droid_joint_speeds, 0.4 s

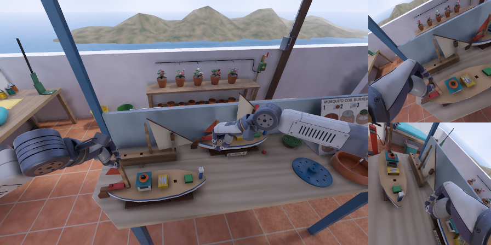R joints 85 65 -91 112 93 -45 -1, 520 -200 198, -2 12 -99, 69 72 7, 0, tips 13 41 123, 18 52 125, 6 44 68, -10 41 61, -22 40 55. L joints 57 60 -53 134 55 -79 72, 469 169 235, 1 -27 -96, -100 -1 0, 0, tips 15 -36 124, 17 -57 126, 7 -44 64, -9 -41 58, -20 -38 57. Torso joints 766. Base. Camera 135 -11 641, 78 -11 -61, -13 -99 0

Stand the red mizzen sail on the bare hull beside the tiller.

[0.00, 0.00, 0.00, 0.00, 0.00, 0.00, 0.00, 1.00, 0.000, 0.000, 0.000, 0.000, 0.000, 0.000, 0.000, 0.000, 0.000, 0.000, 0.000, 0.000, 0.000, 0.000, 0.000, -0.01, 0.00, 0.00, 0.00, -0.01, 0.01, 0.00, 1.00, 0.000, 0.000, 0.000, 0.000, 0.000, 0.000, 0.000, 0.000, 0.000, 0.000, 0.000, 0.000, 0.000, 0.000, 0.000, 0.000, 0.000, 0.000, 0.000]
